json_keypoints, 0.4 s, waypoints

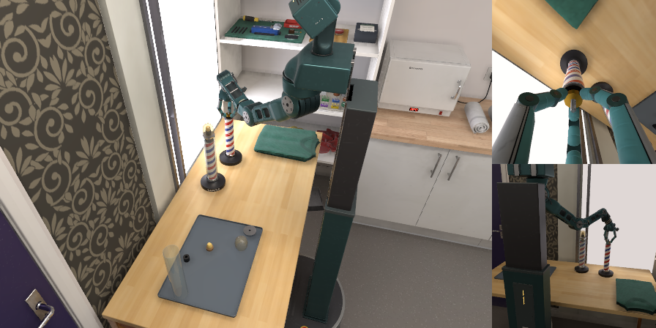R 499 -423 303, 1 1 -100, -19 98 0, 24, tips 0 -20 152, 17 10 152, -17 10 152. Base. Camera -56 1059 1271, 23 -73 -64, -96 -29 -1
{"arm": {"points": [498.0, -423.1, 423.2, 502.9, -444.0, 303.1, 494.8, -401.1, 303.3], "thumb": [0.0, -20.5, 151.9], "index": [17.1, 9.9, 151.7], "middle": [-17.4, 10.0, 151.6]}, "base": [0.0, 0.0, 0.000]}

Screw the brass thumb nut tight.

{"arm": {"points": [498.7, -422.6, 424.1, 492.1, -435.2, 304.1, 506.0, -409.8, 304.2], "thumb": [0.0, -9.6, 146.9], "index": [3.2, 1.9, 144.7], "middle": [-4.3, 2.0, 144.7]}}
